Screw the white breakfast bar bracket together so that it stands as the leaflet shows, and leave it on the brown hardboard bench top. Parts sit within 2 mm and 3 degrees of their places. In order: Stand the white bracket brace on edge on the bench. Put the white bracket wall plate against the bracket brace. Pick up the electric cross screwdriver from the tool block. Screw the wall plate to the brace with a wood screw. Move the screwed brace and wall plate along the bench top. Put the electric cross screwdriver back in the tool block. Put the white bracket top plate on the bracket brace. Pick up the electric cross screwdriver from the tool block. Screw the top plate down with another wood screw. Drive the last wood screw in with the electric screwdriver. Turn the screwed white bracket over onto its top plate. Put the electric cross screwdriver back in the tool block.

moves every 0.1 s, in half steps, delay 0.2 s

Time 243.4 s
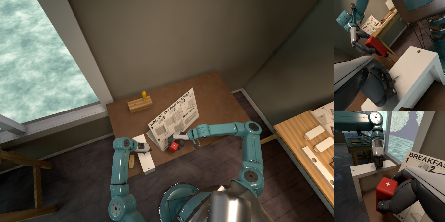C562 R537743307473584453413500550036t516520625i521570625m505571625e644705321 L491752301500600500402500481000t518462607i520447608m506457574e474707230

Li500503498
Lt500497498i500504498m500500497
Lm500500497
Lm500500497
Lm500500497
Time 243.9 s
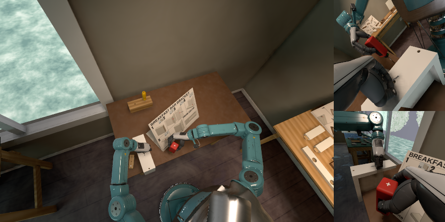C562 R537743307473584453413500550036t516520625i521570625m505571625e644705321 L491752301500600500402500481000t518462606i519448607m506456571e474707230

Lm500500497
hold
Lm500500497
hold
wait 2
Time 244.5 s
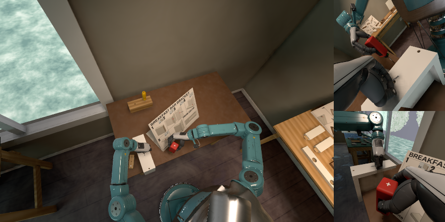C562 R537743307473584453413500550036t516520625i521570625m505571625e644705321 L491752301500600500402500481000t517462606i519448607m507456565e473707230

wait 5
L498498499
L498494499
L500488500
L502484501
L500482500
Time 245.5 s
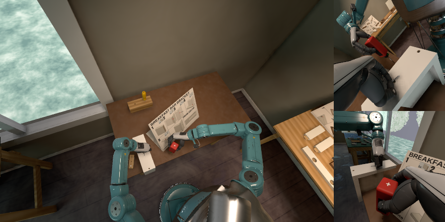C562 R537743307473584453413500550036t516520625i521570625m505571625e644705321 L491752301500600500402500481000t517462606i519448608m507456565e473707230

L500484500
L500486500
L500488500
hold
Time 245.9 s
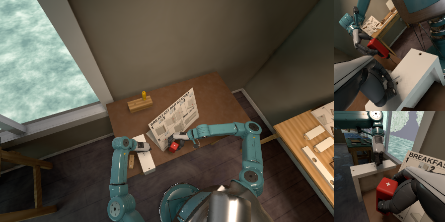C562 R537743307473584453413500550036t516520625i521570625m505571625e644705321 L491749301500600500402500481000t517462606i519448608m507456565e473705230

hold
hold
L501496498508502501500
L501494496517506499500
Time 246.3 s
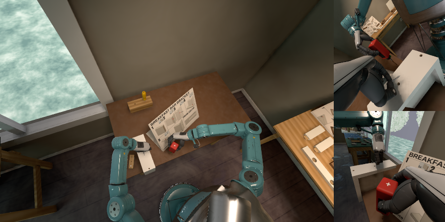C562 R537743307473584453413500550036t516520625i521570625m505571625e644705321 L491747301500600500402500481000t517462606i519448608m507456565e473705231

L500492494524508497500
L500490494531510495500
L500488494533512494500
L500488494535512494500
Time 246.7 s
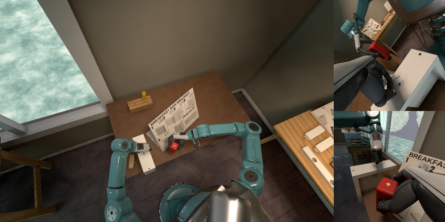C562 R537743307473584453413500550036t516520625i521570625m505571625e644705321 L491746301501599511401502485000t517462606i519448608m507456565e469707226

L498488493535512496500
L498490493535512496500
L500490494535512494500
L500492494535512494500
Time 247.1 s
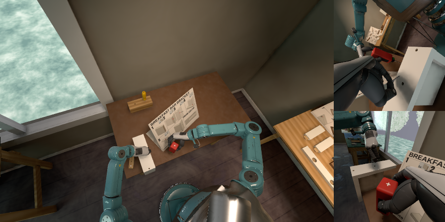C562 R537743307473584453413500550036t516520625i521570625m505571625e644705321 L491743300507592538400509496000t517462606i519448608m507456565e464714215

L500494494535512494500
L499496496535512494500
L497498495535512496500
L497498495535512496500
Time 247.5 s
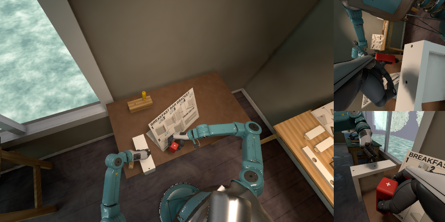C562 R537743307473584453413500550036t516520625i521570625m505571625e644705321 L491741300514581557401512506000t517462606i519448608m507456565e463719209

L499500496535512494500
L499502497537512495500
L499504497537512497500
L499504496535512496500
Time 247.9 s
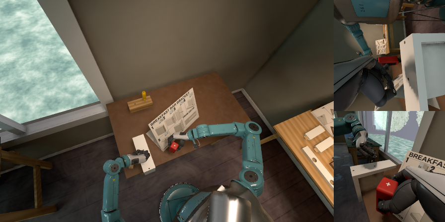C562 R537743307473584453413500550036t516520625i521570625m505571625e644705321 L491740300522564574403513518000t517462606i519448608m507456565e464725203

L499504496535512494500
L499506497535512494500
L500508500535512496500
L501506498535512496500
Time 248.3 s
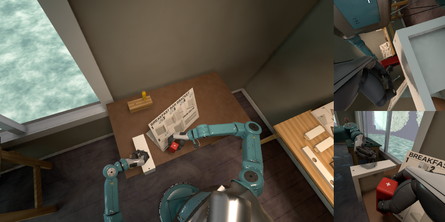C562 R537743307473584453413500550036t516520625i521570625m505571625e644705321 L491740299531541585405510530000t517462606i519448608m507456565e467731200

L499504497532512498500
L500506500526510498500
L500508500518506497500
L500512500509502499500
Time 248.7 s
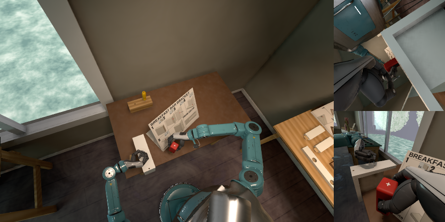C562 R537743307473584453413500550036t516520625i521570625m505571625e644705321 L491740299540518590409504540000t517462606i519448608m507456565e471735201

L500508500504500499500
L500504500
hold
hold
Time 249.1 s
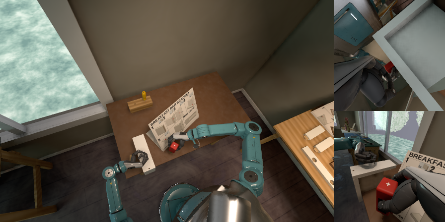C562 R537743307473584453413500550036t516520625i521570625m505571625e644705321 L491741299543509590410502543000t517462606i519448608m507456565e473736202

L500502500
L500506500t501497499i501504497m500499499
L500508500
L500506500
L500506500
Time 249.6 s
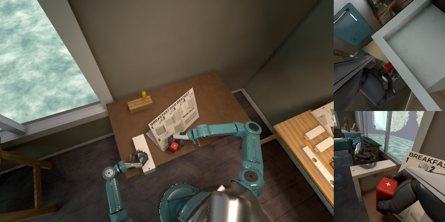C562 R537743307473584453413500550036t516520625i521570625m505571625e644705321 L491742299543510590410502543000t518462606i519448608m507456565e473736202

L500506500
L500506500
L500506500
hold
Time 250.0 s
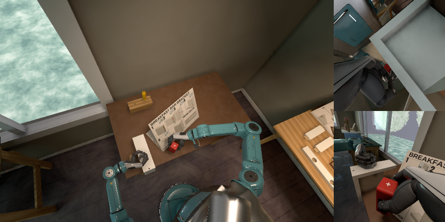C562 R537743307473584453413500550036t516520625i521570625m505571625e644705321 L491744299543510590410502543000t518462606i519448608m507455564e473737202

hold
hold
L500502500
L500506500
L503508499
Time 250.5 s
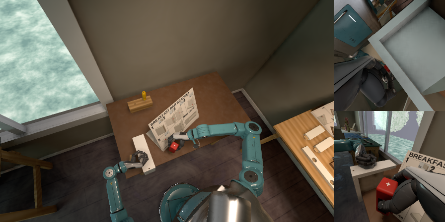C562 R537743307473584453413500550036t516520625i521570625m505571625e644705321 L491744299543510590410502543000t518462606i519448608m507455564e473737202

L503506499
L502504501
L500506500
hold
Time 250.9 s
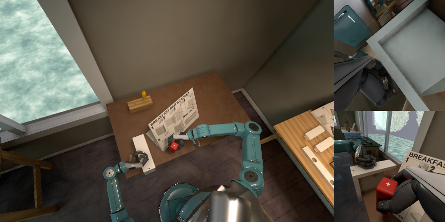C562 R537743307473584453413500550036t516520625i521570625m505571625e644705321 L491746299543510590410502543000t518462606i519448608m507455564e474737202

hold
hold
Lt500499500i500502499
Lt501500500i500501500
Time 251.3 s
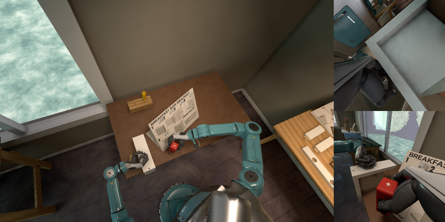C562 R537743307473584453413500550036t516520625i521570625m505571625e644705321 L491747299543510590410502543000t518462606i519448608m507455564e474737203

Lt500501500i500499500
Lt500502500i500498500
Lt500503500i500497500
Lt500505500i499493500m500500502
